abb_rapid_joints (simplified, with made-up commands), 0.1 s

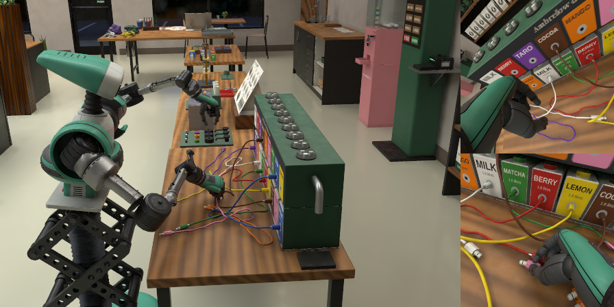R joints 59 23 -77 106 17 -64 94, 480 113 25, 5 47 -88, 100 0 5, 0, tips 15 39 124, 16 57 124, 7 44 70, -9 41 62, -21 39 57. L joints 96 84 -67 123 73 -83 48, 471 330 263, 0 0 -100, -98 -18 0, 13, tips 15 -27 124, 15 -67 126, 6 -44 74, -10 -40 66, -21 -39 60. Torso joints 227. Base. Camera 452 -1653 875, 5 93 -36, 100 -6 -2
T_ROB_R: MoveAbsJ [59.0,22.7,-77.5,106.1,17.2,-63.9,93.9], v10, fine, tool0;
T_ROB_R: g_MoveTo 0.0;
T_ROB_R: Set_thumb [15.4,39.3,123.6];
T_ROB_R: Set_index [16.3,57.0,124.2];
T_ROB_R: Set_middle [6.6,43.8,70.0];
T_ROB_R: Set_ring [-9.5,40.7,62.4];
T_ROB_R: Set_little [-21.3,39.5,56.5];
T_ROB_L: MoveAbsJ [95.9,83.6,-66.6,122.8,73.3,-83.2,48.5], v10, fine, tool0;
T_ROB_L: g_MoveTo 13.1;
T_ROB_L: Set_thumb [15.2,-27.1,124.3];
T_ROB_L: Set_index [15.5,-67.0,125.7];
T_ROB_L: Set_middle [6.3,-43.6,74.1];
T_ROB_L: Set_ring [-9.9,-40.5,66.1];
T_ROB_L: Set_little [-21.4,-39.2,59.8];
Set_torso [226.6];
Set_base [0.0,0.0,0.0];

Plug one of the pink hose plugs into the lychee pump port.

T_ROB_R: MoveAbsJ [59.3,21.2,-78.4,104.3,16.6,-63.4,94.6], v80, fine, tool0;
T_ROB_R: Set_thumb [15.8,42.3,122.4];
T_ROB_R: Set_index [16.3,54.0,123.8];
T_ROB_R: Set_middle [6.6,43.8,69.0];
T_ROB_R: Set_ring [-10.5,40.7,61.4];
T_ROB_R: Set_little [-21.2,40.3,55.7];
T_ROB_L: MoveAbsJ [95.8,83.6,-66.7,122.8,73.2,-83.1,48.5], v10, fine, tool0;
T_ROB_L: g_MoveTo 13.4;
T_ROB_L: Set_thumb [15.4,-26.6,124.2];
T_ROB_L: Set_index [15.3,-67.1,125.4];
T_ROB_L: Set_middle [6.3,-43.7,74.1];
T_ROB_L: Set_ring [-10.0,-40.8,66.0];
T_ROB_L: Set_little [-21.2,-39.4,59.7];
Set_base [0.0,-0.1,0.0];
